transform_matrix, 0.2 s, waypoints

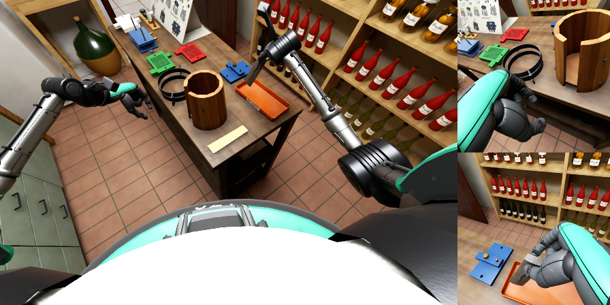R 637 -213 1046, 53 34 -77, 54 -84 0, 1, tips 15 36 124, 16 58 125, 7 45 63, -10 43 56, -22 41 51. L 503 203 988, -9 -32 -94, -96 27 1, 15, tips 15 -26 124, 15 -69 125, 6 -43 74, -10 -40 66, -21 -40 59. Base. Head -8 62. Camera 66 -9 1459, 46 -7 -89, -14 -99 0
right matrix: 0.649 0.544 0.532 0.637 0.423 -0.839 0.343 -0.213 0.633 0.002 -0.774 1.046; gripper: 0.001; thumb: 0.015 0.036 0.124; index: 0.016 0.058 0.125; middle: 0.007 0.045 0.063; ring: -0.010 0.043 0.056; little: -0.022 0.041 0.051
left matrix: -0.253 -0.963 -0.094 0.503 -0.909 0.270 -0.317 0.203 0.330 0.005 -0.944 0.988; gripper: 0.015; thumb: 0.015 -0.026 0.124; index: 0.015 -0.069 0.125; middle: 0.006 -0.043 0.074; ring: -0.010 -0.040 0.066; little: -0.021 -0.040 0.059
base: 0.000 0.000 0.000
head: -0.141 1.081

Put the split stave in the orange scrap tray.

right matrix: 0.646 0.544 0.536 0.637 0.420 -0.839 0.346 -0.212 0.638 0.002 -0.770 1.028; gripper: 0.000; thumb: 0.017 0.051 0.119; index: 0.019 0.040 0.118; little: -0.021 0.041 0.052
left index: 0.015 -0.068 0.125; middle: 0.006 -0.043 0.075; little: -0.021 -0.039 0.060
